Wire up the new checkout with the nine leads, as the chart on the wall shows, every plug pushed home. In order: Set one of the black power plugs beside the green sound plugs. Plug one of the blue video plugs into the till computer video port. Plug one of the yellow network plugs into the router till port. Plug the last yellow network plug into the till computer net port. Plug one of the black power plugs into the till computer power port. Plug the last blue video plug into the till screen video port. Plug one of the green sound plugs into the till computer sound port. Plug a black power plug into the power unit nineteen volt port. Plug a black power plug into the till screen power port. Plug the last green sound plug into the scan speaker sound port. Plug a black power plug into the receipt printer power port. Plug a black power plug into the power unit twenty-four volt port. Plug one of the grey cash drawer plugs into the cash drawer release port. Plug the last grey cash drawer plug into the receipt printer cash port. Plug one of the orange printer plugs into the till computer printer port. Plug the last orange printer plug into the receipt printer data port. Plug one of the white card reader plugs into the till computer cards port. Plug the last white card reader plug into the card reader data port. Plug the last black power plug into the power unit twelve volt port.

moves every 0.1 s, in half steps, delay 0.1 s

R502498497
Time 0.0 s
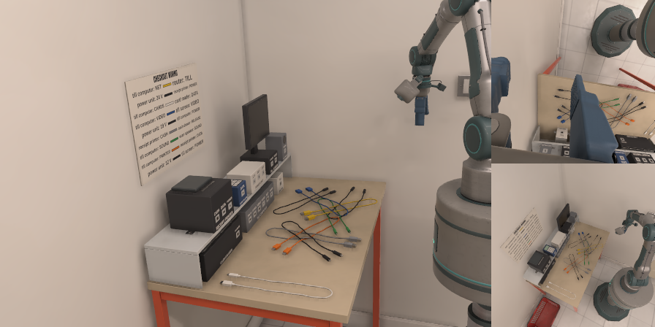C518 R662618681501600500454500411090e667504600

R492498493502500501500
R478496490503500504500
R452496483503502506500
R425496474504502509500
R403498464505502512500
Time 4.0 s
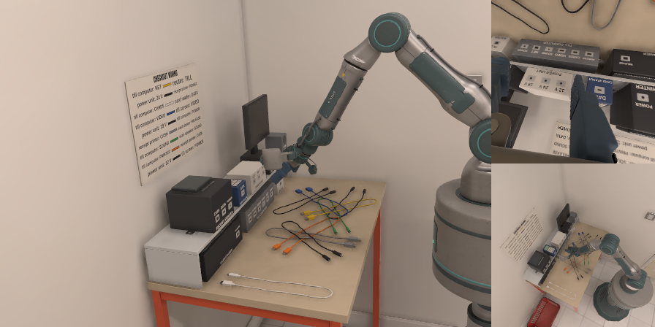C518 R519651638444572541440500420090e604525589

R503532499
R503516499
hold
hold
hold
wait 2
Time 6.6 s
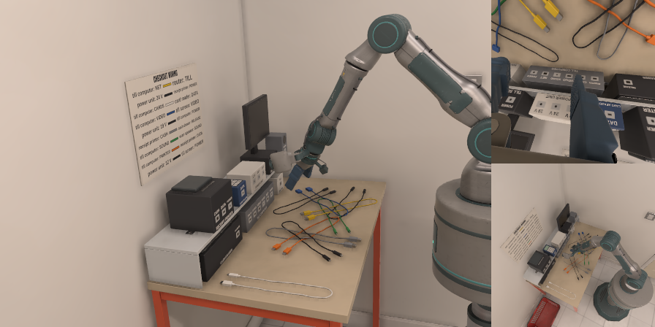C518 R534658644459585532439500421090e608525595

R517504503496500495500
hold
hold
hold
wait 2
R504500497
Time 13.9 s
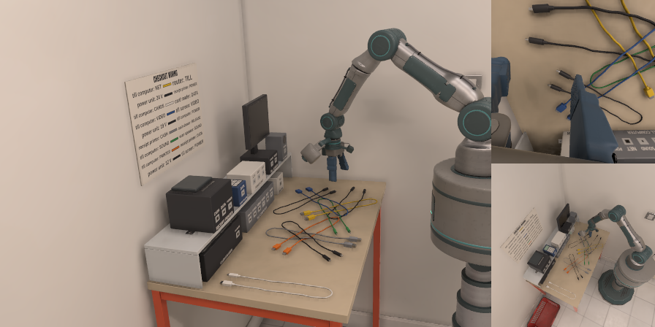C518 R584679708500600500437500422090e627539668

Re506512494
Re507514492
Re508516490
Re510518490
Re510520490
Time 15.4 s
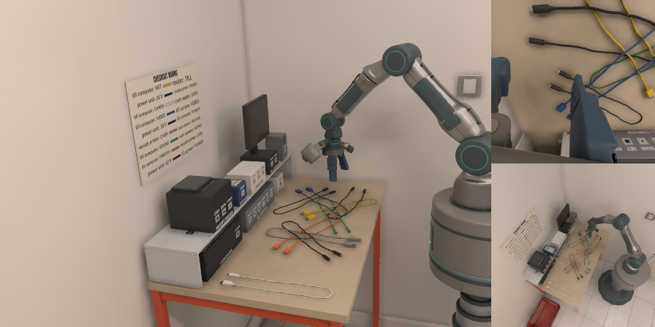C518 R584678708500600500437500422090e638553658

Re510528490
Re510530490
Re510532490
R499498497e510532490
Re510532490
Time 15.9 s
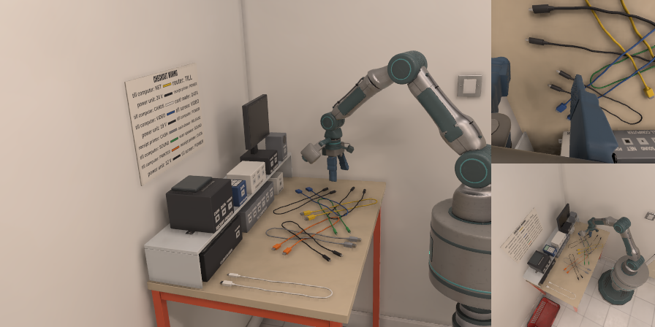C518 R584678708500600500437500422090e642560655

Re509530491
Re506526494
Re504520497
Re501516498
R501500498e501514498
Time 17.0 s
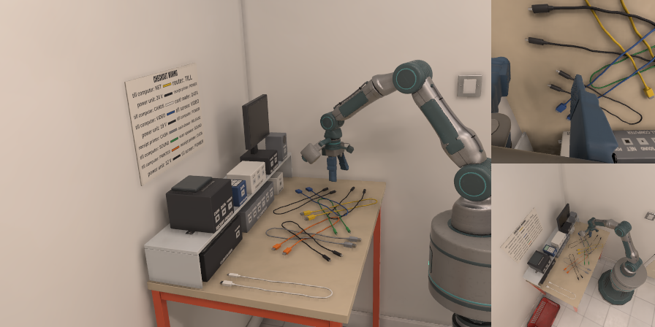C518 R583678708500600500437500422090e644566652

R501498498496516503460
R502498501494530506460
R499498502493544508460
R498496503492554510470
R498498503493560512500
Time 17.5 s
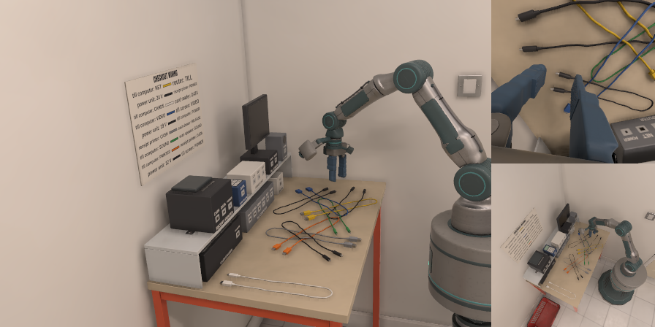C518 R583678709493600495414491450034e646566653

R499498506494562515500
R497496505496562516500
R497496505497562514500
R497496505498562515500
R498498508500562516500
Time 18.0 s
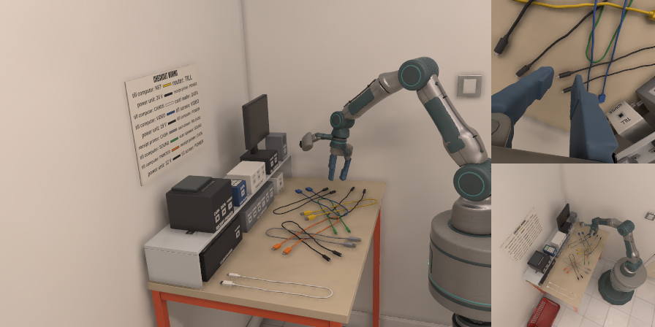C518 R582678711479598499402479499034e650563652

R500498509503562515500
R500496509506560515500
R498496508507560513500
R498496508508562514500
R500500509509562512500
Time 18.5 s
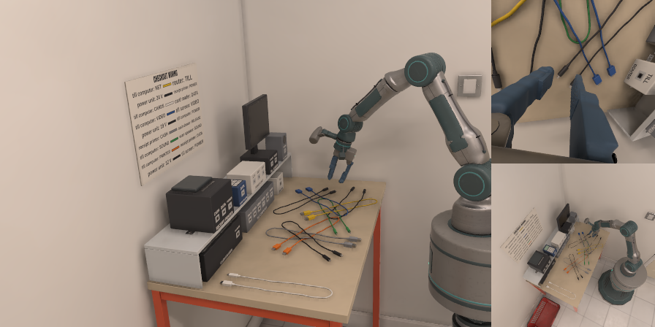C518 R582678714470593521424464554034e654560647

R502506508509554509500
R502514508508546507500
R503520504506532506500
R500520500505518503500
R503512499502508501500
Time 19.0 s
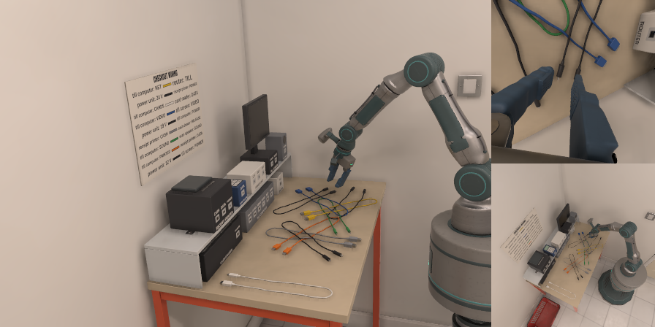C518 R582683715474590534445457572034e651560646

hold
hold
R501496498
R499498497500500500479
R499506497
R499516497
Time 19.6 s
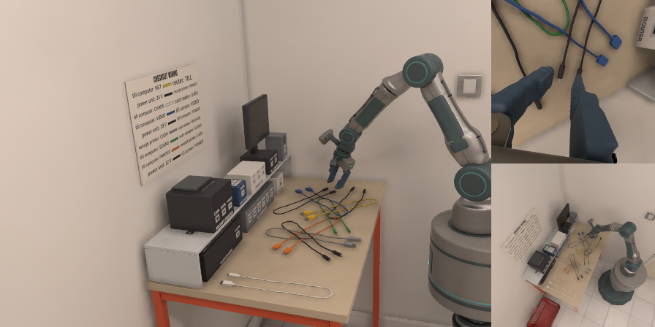C518 R582683715474590534446457572034e650561646

R498532499502502501500
R497542498
R497540496500502500500
R499530497
R501520498
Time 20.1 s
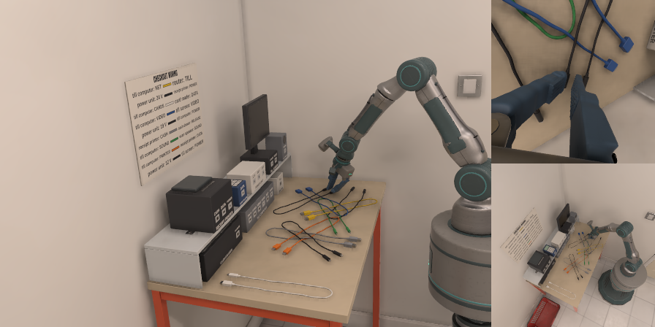C518 R581692715474590534447457573013e645565650

R504516497
R503510499
R503510499
hold
hold
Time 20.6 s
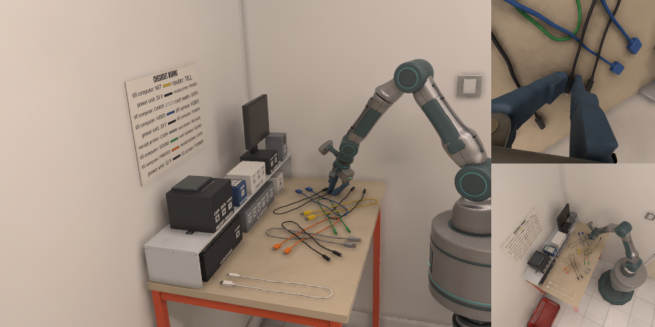C518 R581695715475590534447457573011e644565651

hold
hold
R502508501502500501497
hold
hold
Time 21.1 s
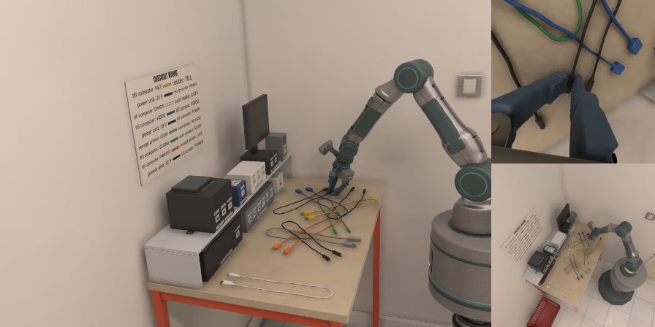C518 R581695715475590535447457573010e644565651

hold
hold
hold
hold
hold
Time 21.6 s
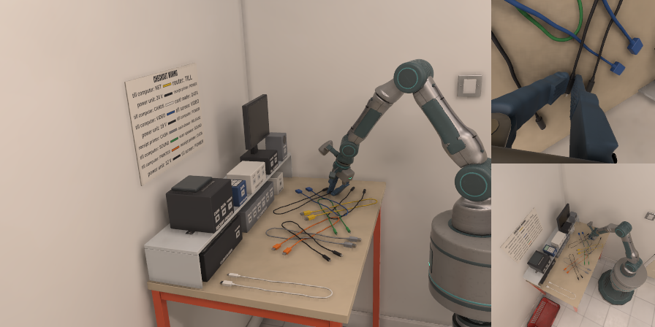C518 R581695715475590535447457573009e644565651

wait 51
R499502502
R499488502
R498470499500498500500
R498440492498496499495
R491416483495490497495
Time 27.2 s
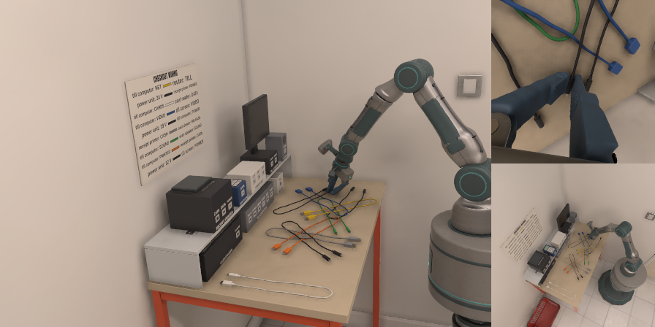C518 R581692715475591534446458573009e647563648

R482404471490484492495
R475400463488478489500
R470398456484474487500
R467398452484470484500
R467398452485470485500
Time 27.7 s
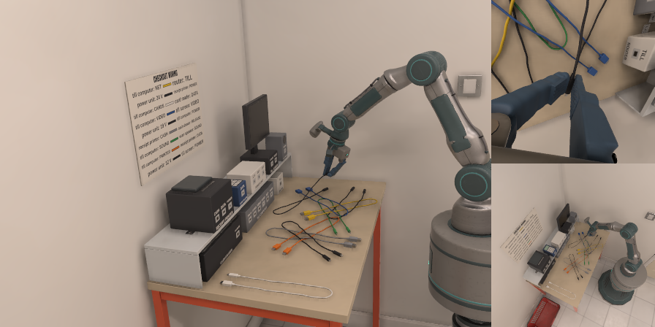C518 R575667707478595521431470565009e653558640

R469400453486470483500
R471398454489470483500
R471398457493468480500
R473396462503464479500
R476396469513460480500
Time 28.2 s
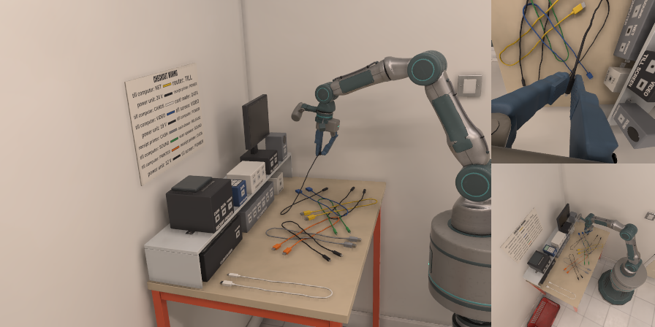C518 R567640696491599509411488545009e650558637

R480394475523456483500
R484390480531452485500
R482390483536450488500
R481390485538450494500
R478390486538450498500
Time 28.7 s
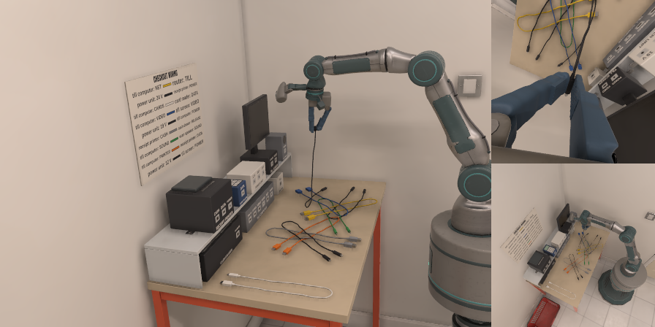C518 R560610690495594534400496497008e650556629

R480388487538448501500
R480388487538450505500
R480386487536454509500
R483384489535456515500
R484382491533458518500
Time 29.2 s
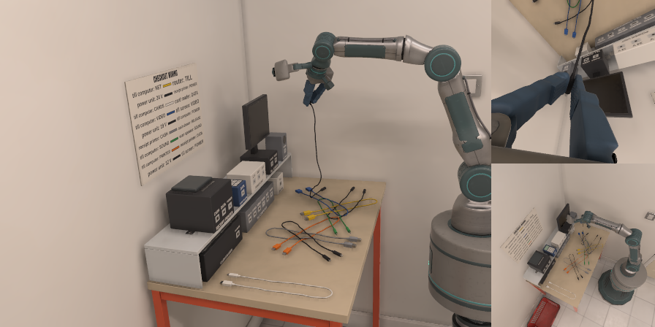C518 R555581686471578556411500454008e661551621

R486380492531462522500
R486380492530462524500
R486380492529462525500
R489380491527464529500
R489388491523466529500
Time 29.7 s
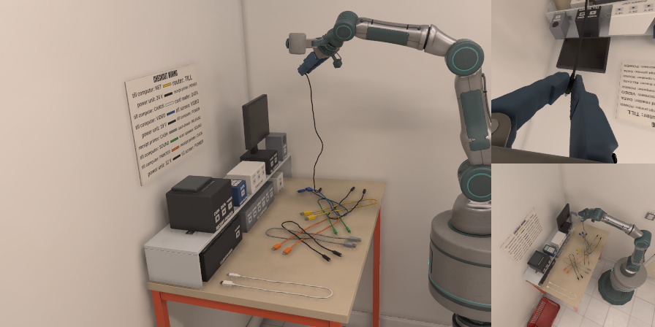C518 R551553684441555558430500428008e675548617

R489400491520468525500
R492422493516476520500
R496446495510484515500
R500470496504492509500
R502486497
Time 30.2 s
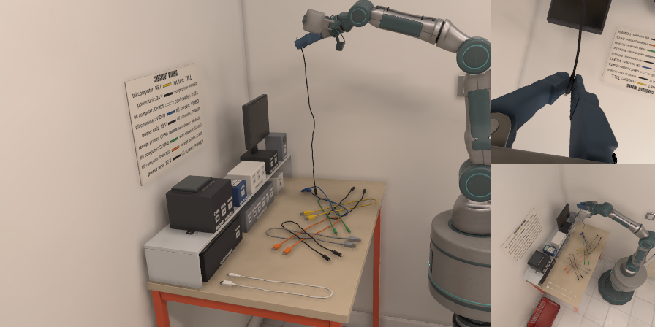C518 R548533683420535549448501415008e680547616

hold
hold
hold
hold
hold
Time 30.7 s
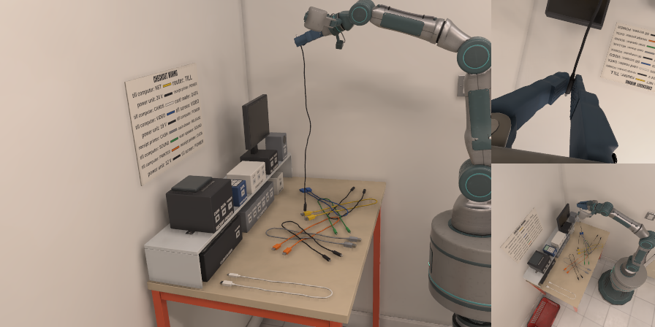C518 R548532682420534549448500415008e680547616

R504498500
hold
hold
hold
hold
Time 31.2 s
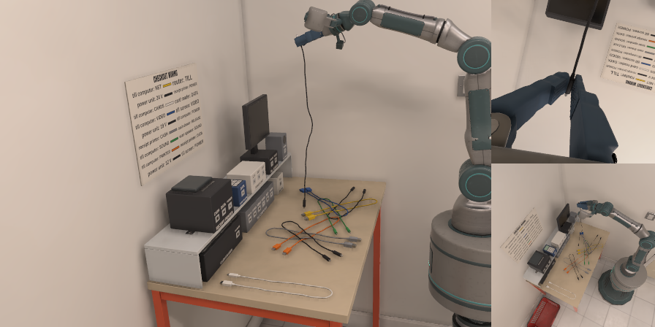C518 R548532683420535549448500415008e680547616

hold
hold
hold
hold
hold
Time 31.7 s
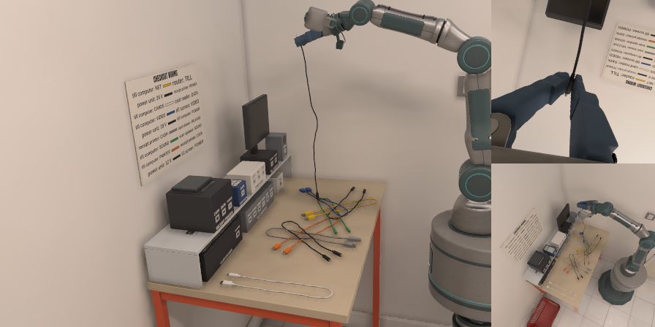C518 R548532683420535549448500415008e680547616

hold
R504496500
hold
hold
hold
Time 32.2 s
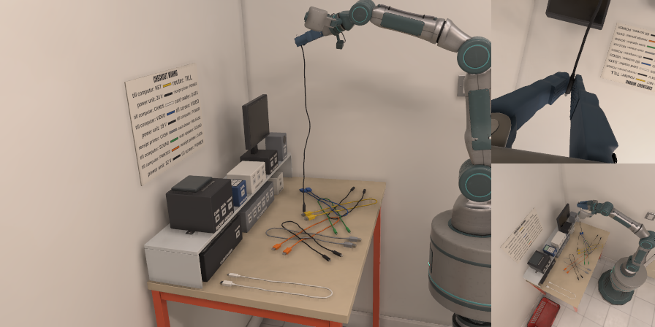C518 R549532683420535549448500415008e680547616

R501498498
hold
hold
hold
hold
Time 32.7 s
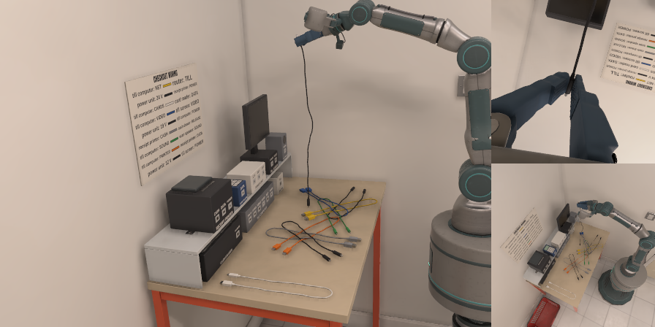C518 R548532683420535549448500415008e680547616

hold
hold
hold
hold
hold
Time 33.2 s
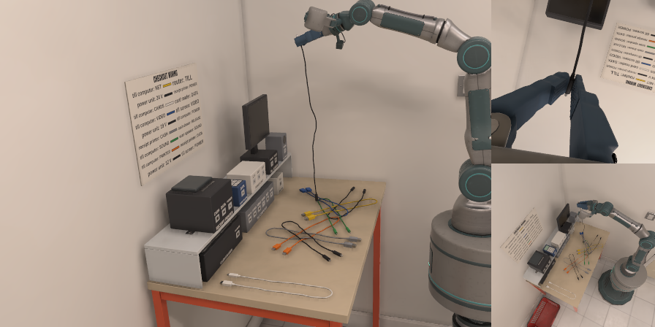C518 R548532683420535549448500415008e680547616

hold
hold
hold
hold
hold
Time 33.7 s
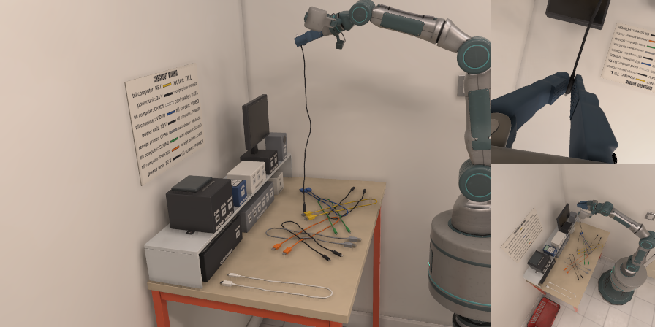C518 R548532683420535549448500415008e680547616

hold
hold
hold
hold
hold
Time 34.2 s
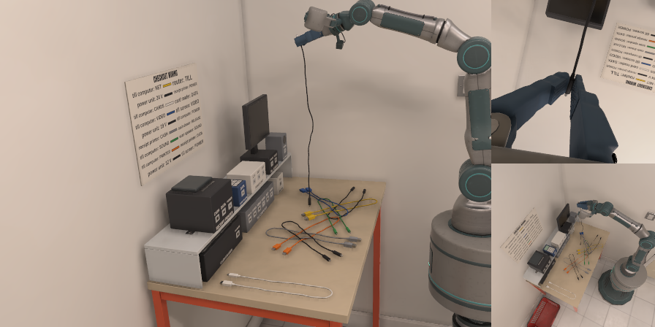C518 R548532683420535549448500415008e680547616

hold
hold
hold
hold
hold
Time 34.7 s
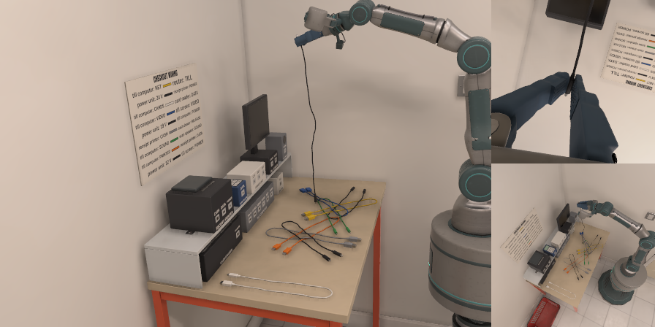C518 R548532683420535549448500415008e680547616

hold
hold
hold
hold
hold
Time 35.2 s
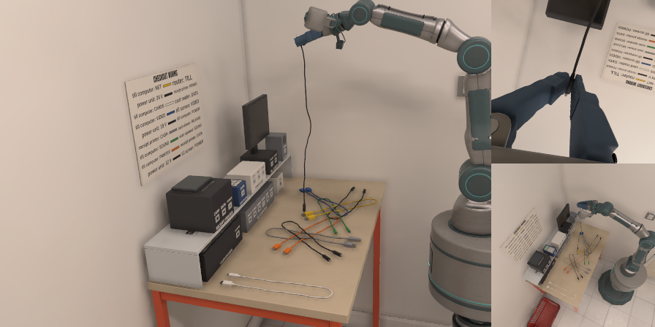C518 R548532683420535549448500415008e680547616

hold
hold
hold
hold
hold
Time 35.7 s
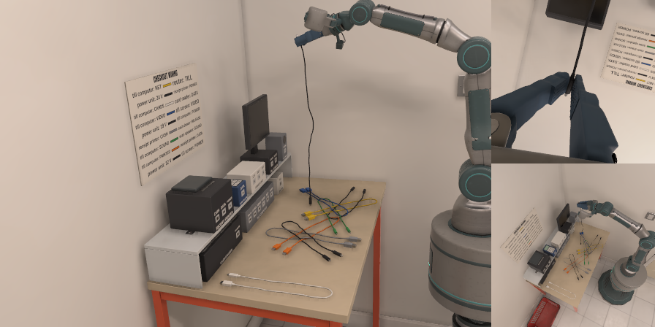C518 R548532683420535549448500415008e680547616

hold
hold
hold
hold
hold
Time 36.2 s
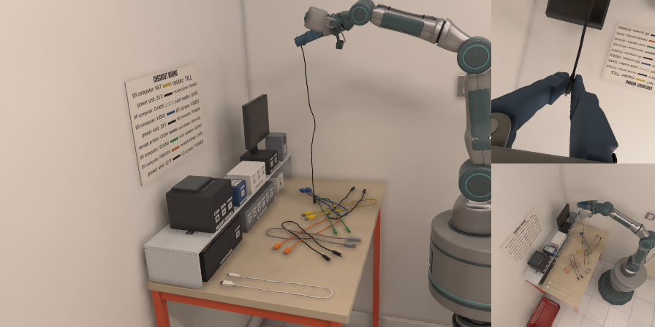C518 R548532683420535549448500415008e680547616

hold
hold
hold
hold
hold
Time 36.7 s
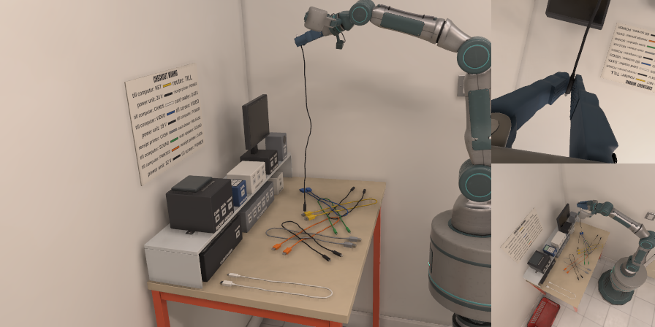C518 R548532683420535549448500415008e680547616

R504496500
R503494502502498501500
R504488509503498504500
R507480520503500504500
R511470538503502506500
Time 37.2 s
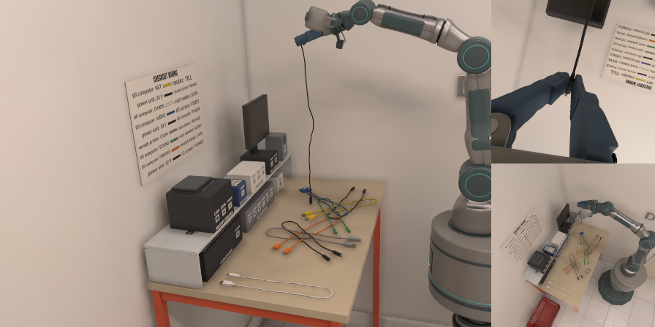C518 R549531684419533549449500414008e680547616

R513466555505502507500
R513472571505502507500
R514480581503504506500
R515490588503506504500
R516494591503508504500
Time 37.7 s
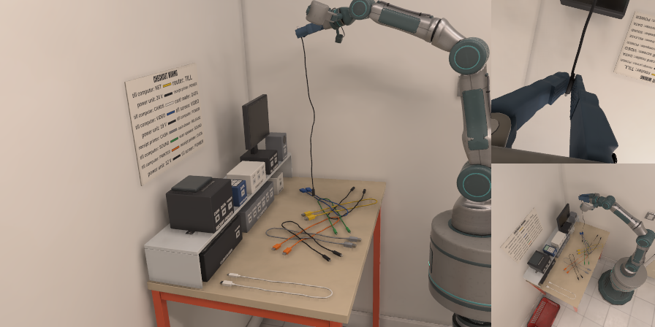C518 R551525701419528551447500415008e674548622

R515498593
R517500594502506501500
R517500592502508501500
R516498591501508503500
R515498588501506503500
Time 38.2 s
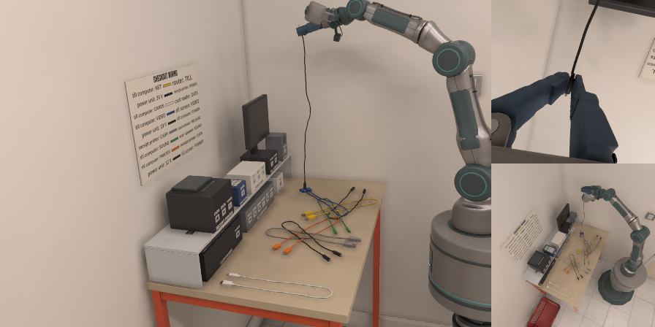C518 R555525726421526556442500418008e667552633

R515502588502506501500
R513510580
R511524570499502497500
R510542551495500493500
R509560533491498488500
